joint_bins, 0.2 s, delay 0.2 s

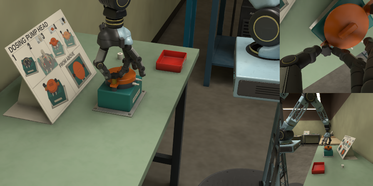R joints 25 35 56 118 -40 48 -163, 584 187 150, 0 0 -100, -78 -62 0, 24, tips 0 -25 175, 30 96 176, 0 23 178, -30 94 176. Torso joints 497. Camera 249 1566 856, 15 -86 -48, -98 -19 3

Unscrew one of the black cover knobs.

128 128 128 128 128 128 128 52 128 124 128 128 128 128 128 131 128 128 128 128 128
